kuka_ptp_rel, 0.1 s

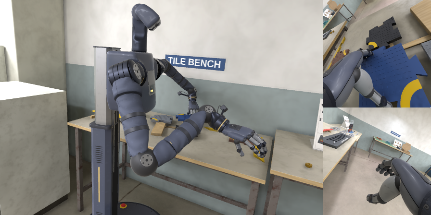R joints 23 28 -34 121 -15 -85 70, 575 -200 184, 50 2 -87, 76 -48 43, 70, tips 15 4 124, 21 89 125, 4 89 126, -12 89 121, -28 91 108. L joints 53 95 -95 73 148 -68 -119, 284 584 57, -4 -3 -100, -34 94 -1, 96, tips 17 29 113, 21 -117 117, 4 -121 116, -12 -125 109, -28 -111 97. Torso joints 690. Base. Camera 380 -1031 530, -19 95 -24, 98 21 6

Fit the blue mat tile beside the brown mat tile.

L: PTP_REL {A1 0.01, A2 0.52, A3 0.25, A4 0.89, A5 0.97, A6 2.30, A7 3.00}
